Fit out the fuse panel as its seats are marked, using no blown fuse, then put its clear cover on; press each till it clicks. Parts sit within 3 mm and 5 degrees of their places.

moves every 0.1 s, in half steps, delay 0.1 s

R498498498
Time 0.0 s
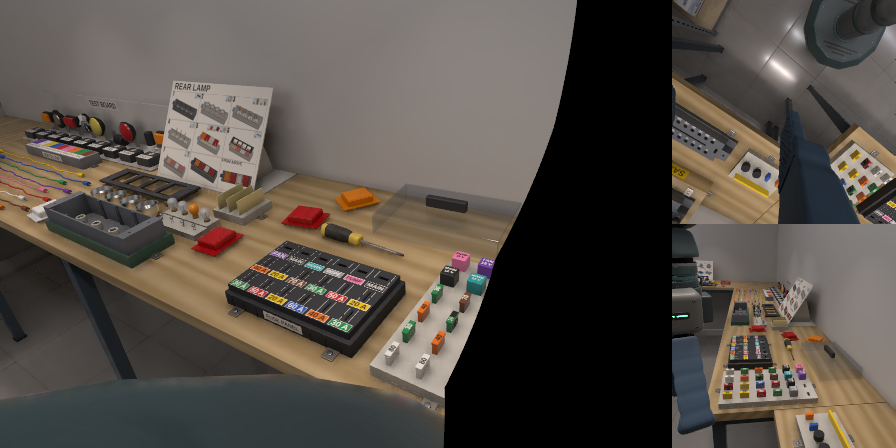C529 R598567299500600500402500522090e545430265

B502502500
B506508500
B512515500
B518523500
B524530500
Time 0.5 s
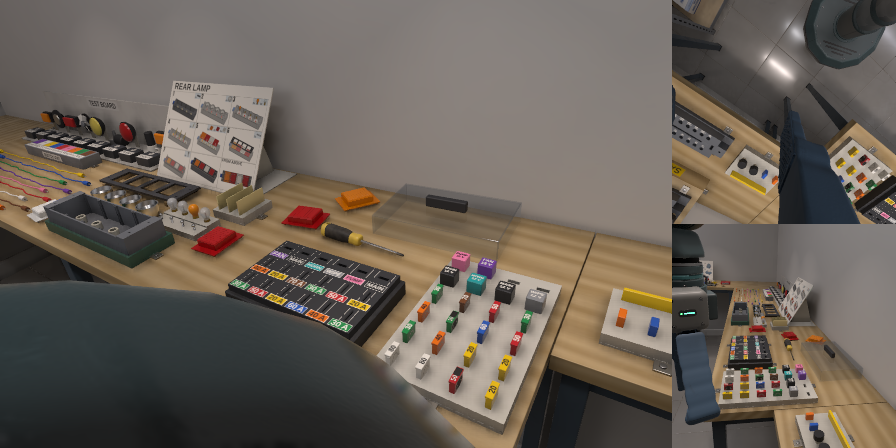C529 R593567304499600500402500522090e541430272

B529537500
B533542500
B536546500
B539550501
B541553501
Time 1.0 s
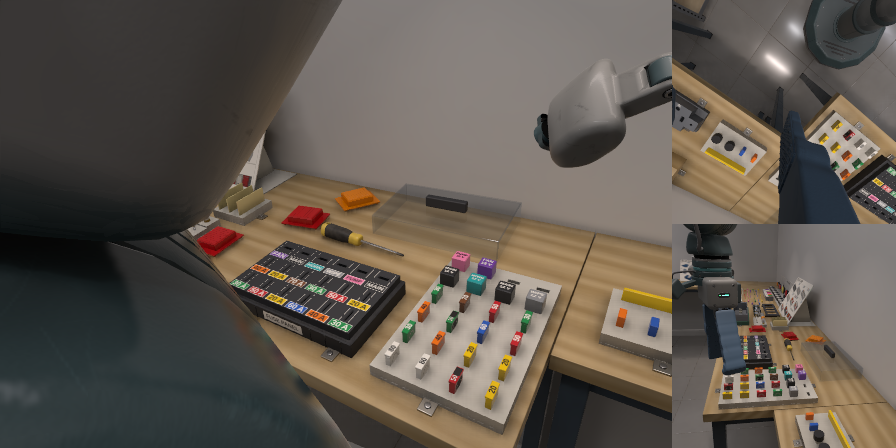C529 R574567327500600500402500522090e522430294

B543554500
B543554500
B542553500
B540551500
B537548500
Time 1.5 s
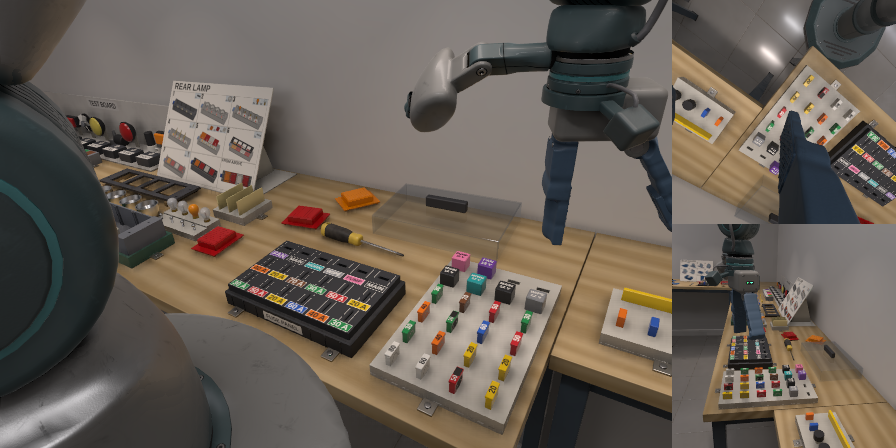C529 R551567356500600499402500522090e499430323

B534543501
B530538501
B525532500
B520525500
B515518500
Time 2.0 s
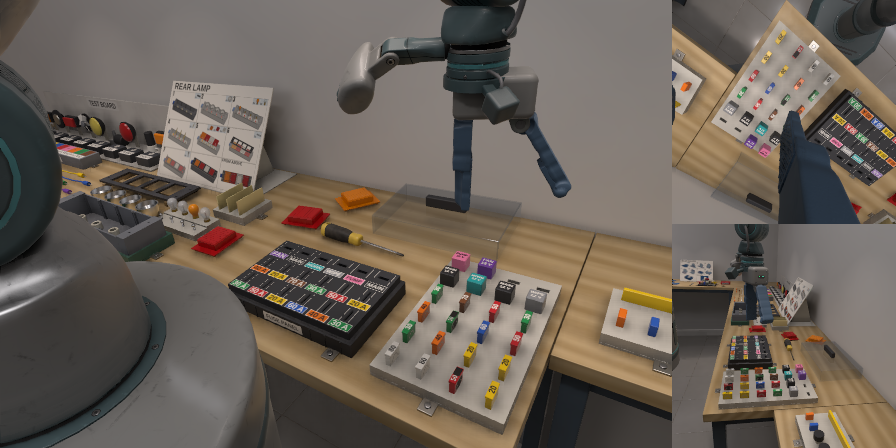C529 R535567375500600499402500521090e483430342

B508510500
hold
hold
hold
hold
